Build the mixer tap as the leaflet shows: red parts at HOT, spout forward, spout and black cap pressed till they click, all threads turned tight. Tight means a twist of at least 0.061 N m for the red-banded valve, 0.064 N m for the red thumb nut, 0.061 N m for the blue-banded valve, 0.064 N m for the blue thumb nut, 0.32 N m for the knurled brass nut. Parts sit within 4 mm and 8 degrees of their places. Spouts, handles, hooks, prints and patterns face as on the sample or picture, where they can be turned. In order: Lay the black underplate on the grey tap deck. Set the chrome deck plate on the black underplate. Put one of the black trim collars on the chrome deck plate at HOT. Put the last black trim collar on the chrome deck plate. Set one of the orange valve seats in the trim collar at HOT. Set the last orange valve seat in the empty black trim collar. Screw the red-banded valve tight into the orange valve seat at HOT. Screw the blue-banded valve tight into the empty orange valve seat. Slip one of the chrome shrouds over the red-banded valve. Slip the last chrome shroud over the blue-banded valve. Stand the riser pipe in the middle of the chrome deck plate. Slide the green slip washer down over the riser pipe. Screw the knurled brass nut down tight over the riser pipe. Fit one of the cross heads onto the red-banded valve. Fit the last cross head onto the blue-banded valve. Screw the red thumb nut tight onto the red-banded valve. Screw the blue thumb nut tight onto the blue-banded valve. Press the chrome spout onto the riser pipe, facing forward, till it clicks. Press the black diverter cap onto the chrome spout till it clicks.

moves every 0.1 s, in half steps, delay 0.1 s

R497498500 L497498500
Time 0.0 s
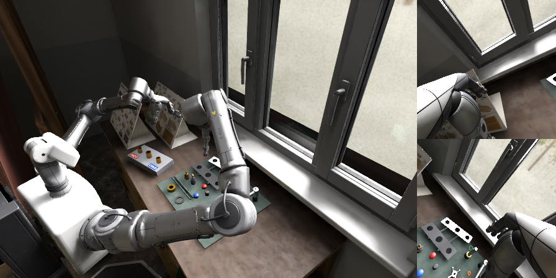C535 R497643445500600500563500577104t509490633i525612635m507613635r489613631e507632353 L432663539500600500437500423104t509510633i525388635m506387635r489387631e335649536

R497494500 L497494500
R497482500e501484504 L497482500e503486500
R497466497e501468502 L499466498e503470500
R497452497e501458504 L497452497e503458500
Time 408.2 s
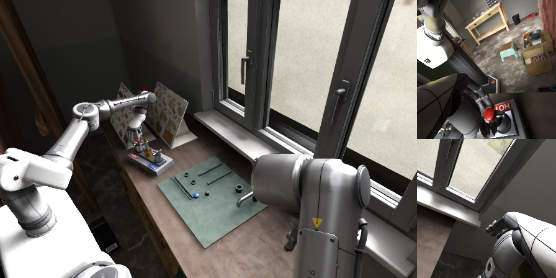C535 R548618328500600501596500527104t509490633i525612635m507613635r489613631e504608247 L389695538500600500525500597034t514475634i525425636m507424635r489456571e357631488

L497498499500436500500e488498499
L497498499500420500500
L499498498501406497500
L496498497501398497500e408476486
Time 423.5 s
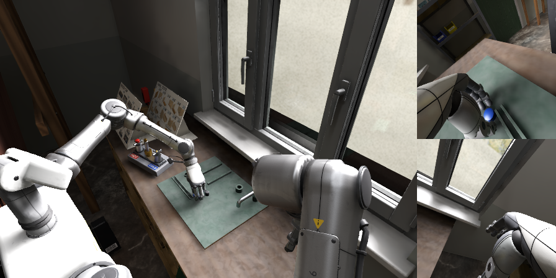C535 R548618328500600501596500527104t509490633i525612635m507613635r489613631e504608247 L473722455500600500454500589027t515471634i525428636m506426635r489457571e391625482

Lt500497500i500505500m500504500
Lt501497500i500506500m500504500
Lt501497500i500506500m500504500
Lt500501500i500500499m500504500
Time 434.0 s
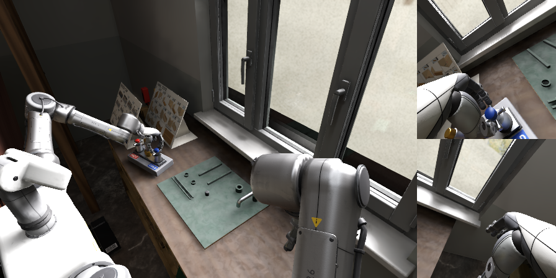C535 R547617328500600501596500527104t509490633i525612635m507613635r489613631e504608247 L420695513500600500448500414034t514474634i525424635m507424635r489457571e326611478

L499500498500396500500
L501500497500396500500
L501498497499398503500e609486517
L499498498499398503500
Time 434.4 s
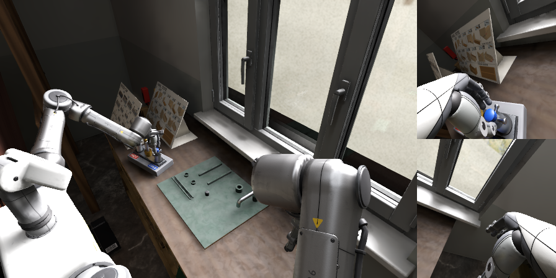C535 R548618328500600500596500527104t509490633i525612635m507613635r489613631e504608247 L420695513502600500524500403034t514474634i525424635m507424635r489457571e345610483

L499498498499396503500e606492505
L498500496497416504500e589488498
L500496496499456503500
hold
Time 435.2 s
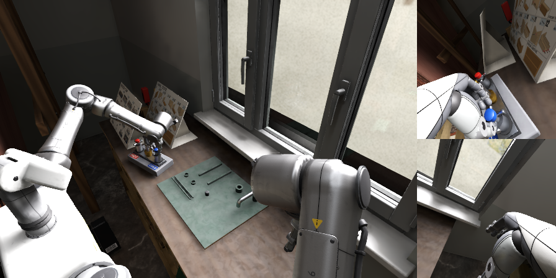C535 R548618328500600501596500527104t509490633i525612635m507613635r489613631e504608247 L420695513500600500580500440034t514474634i525424635m507424635r489457571e361608483

L497500499500502500500t501495500i500505500m500505500
L497500499500506500500t501495500m500505500
L497500499499508498500t501495500i500505500m500505500
L497500499499514498500t501496500i500505500m500505500
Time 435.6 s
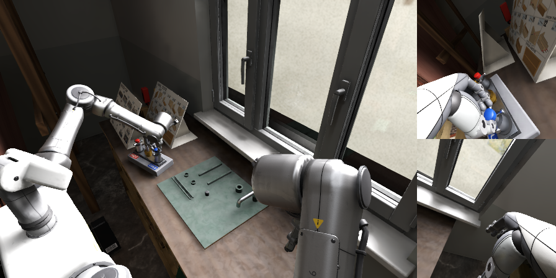C535 R548618328500600501596500527104t509490633i525612635m507613635r489613631e504608247 L420695513500600500578500437024t515470634i525429635m507429635r489457571e360608483

L497500499500526500500t500501500i500505500m500505500
L497500499500556500500i500505500m499500500
L497500499500586500500i500505500m500499500e427498496
L497498499501602497500t501494499i500502499m500503499
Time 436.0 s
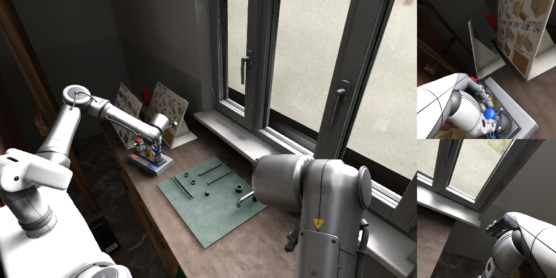C535 R548618328499600501596500527104t509490633i525612635m507613635r489613631e504608247 L420695513499600500554500416021t515470634i526434636m507432636r489457571e350608482

L496498497499606498500t501489497i499503498m500505498r500499498
L495500498499604498500t501486497i499504498m500507498r500500497e400514483
L497500499499604498500t501488497i499506498r500500497
L497498499499604498500t501489497r500500497
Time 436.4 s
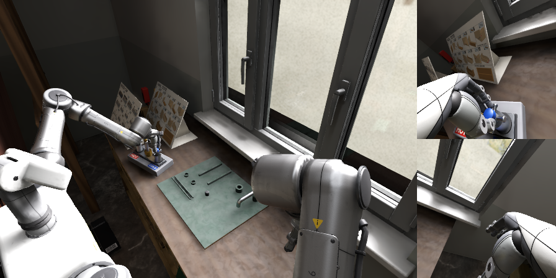C535 R548618328500600501596500527104t509490633i525612635m507613635r489613631e504608247 L420695512499600500469499405017t516467634i526434635m507433635r489457569e330610479

L496498500498602496500t501489497r500500497
L496498500500590496500t501489497r500500497e462494481
L496500500498578496500t500489497m499506497r500500497
L496498502499572498500t500489497r500499497
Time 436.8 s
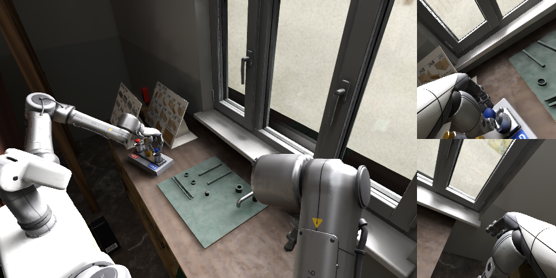C535 R548618328500600501596500527104t509490633i525612635m507613635r489613631e504608247 L420695512499600500416499446017t516467634i526434635m507433635r489456565e321610475

L496498502499564498500t500489497r500499497e513484500
L497498504500558500500t500489497m500506498e515502508
L497498504500558500500t500490497r500499498e513520513
L496500502500564500500t500489497e517538521
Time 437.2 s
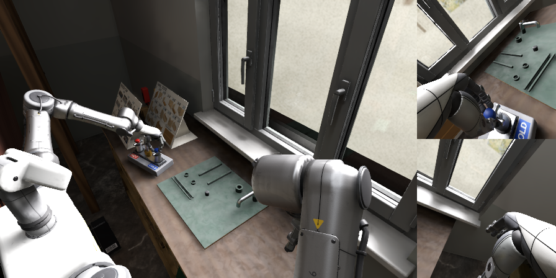C535 R548618328500600501596500527104t509490633i525612635m507613635r489613631e504608247 L420695513499600501400499490017t516467634i526434635m507433635r489455562e322610476

L498498501498576501500t500490497r500499499e527550527
L498498501497586499500t500490497r500499499
L498498501497594499500t500490497
L500498500497600499500t500490497
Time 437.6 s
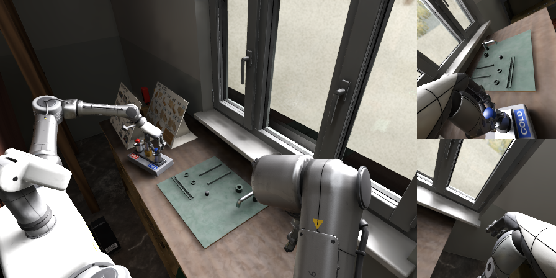C535 R548618328500600501596500527104t509490633i525612635m507613635r489613631e504608247 L420695513500600501409499542017t516466634i526434635m507432635r489454560e330619482

L500498500496604502500t500491498m500507497e600534530
L500498500498606501500t500490498
L500498500498604501500t499490498e607526518
L499498498499604503500t499490497
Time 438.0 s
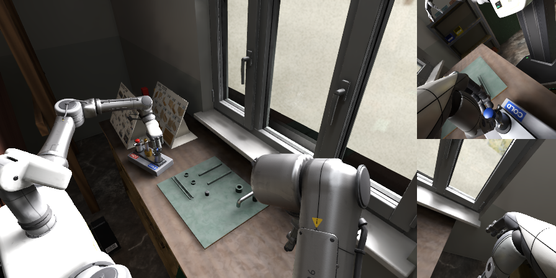C535 R548618328500600501596500527104t509490633i525612635m507613635r489613631e504608247 L420695513501600501465500594017t516467634i526434635m507432635r489454560e350626487

L499498498501606502500t499490497e597510505
L499498498501604502500t499490497
L499498498502604504500t499490497e566504498
L499498498500594504500t499490497i499505498e551496495
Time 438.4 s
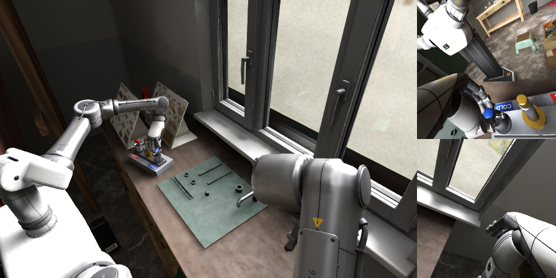C535 R548618328500600501596500527104t509490633i525612635m507613635r489613631e504608247 L420695513502600500542499591017t516467634i526434635m507433635r489454560e365627488

L501498497499556503500t499489498
Lt499489497
Lt499489497
Lt499491497i499504499m500505498
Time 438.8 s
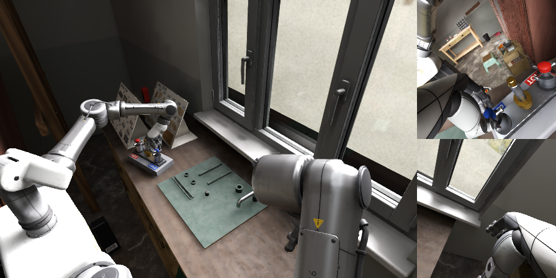C535 R548618328500600501596500527104t509490633i525612635m507613635r489613631e504608247 L420695513500600500571500571017t516467634i526434635m507433635r489454560e368626487

Lt499493498i499503499
Lt499493498
L497496499500502500500t499497499i500502499m500502499
L498496501500506500500t500499500i500501500m499500500
L498496501500506500500t500501500i500499500m500499500
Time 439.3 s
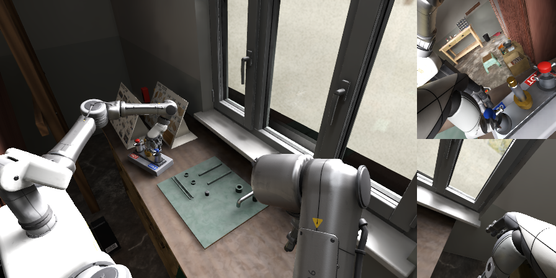C535 R548618328500600501596500527104t509490633i525612635m507613635r489613631e504608247 L420695513500600500571500570019t516468634i526434635m507432635r489454560e368626487

hold
L497496499502488499500t500501500i500499500m500499500
L497498499502468499500t500502500i500499500m500499500
L497500499500442500500t499505500i500494500m500495500r500500501e496498500
